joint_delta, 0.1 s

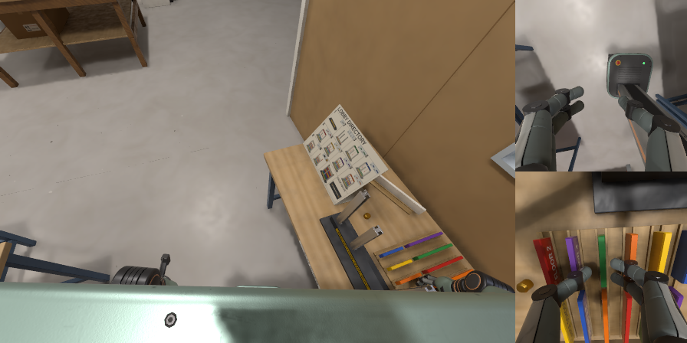R joints -28 49 61 67 -46 -49, 172 -615 80, 0 0 -100, 95 32 0, 26, tips 0 -22 146, 12 21 147, -12 21 146. L joints -51 4 139 1 -87 91, 151 251 242, 0 3 -100, -4 -100 -3, 49, tips 0 34 146, 12 -32 146, -12 -32 146. Torso joints 923. Base. Camera 120 0 943, 55 1 -83, 2 -100 0

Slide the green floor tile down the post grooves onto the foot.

R582452393481500424494t500506498i500495499m500496499 L500500500500500500501t500500500i500500500m500500500 B500500500
